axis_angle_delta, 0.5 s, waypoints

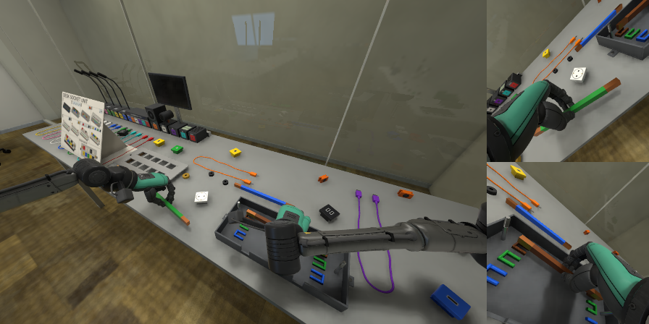R 419 -74 838, 14 -6 -99, 91 -38 16, 3, tips 16 40 122, 24 58 125, 6 57 124, -10 43 56, -22 42 51. L 479 305 850, 0 -1 -100, -83 55 0, 3, tips 15 -38 123, 23 -56 125, 6 -56 124, -10 -43 56, -22 -42 51. Base. Head 5 29. Camera 160 9 1280, 79 8 -61, 9 -100 -1

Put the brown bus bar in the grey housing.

right position: 0.5 -0.5 -0.6; rotation: 0.00 0.01 1.00 3.0; gripper: 0.0; thumb: 0.9 4.7 -3.7; index: -0.6 -3.0 -1.7; middle: -0.2 -2.7 -1.7; ring: 0.0 -0.1 0.1; little: 0.0 0.0 0.0
left position: 0.0 0.0 0.1; rotation: 0.82 0.53 0.19 0.6; gripper: 0.0; thumb: 0.9 -5.0 -3.6; index: -0.7 3.2 -2.0; middle: -0.1 2.9 -2.1; ring: 0.0 0.1 0.1; little: 0.1 0.0 0.0
base: 0.0 0.0 0.0
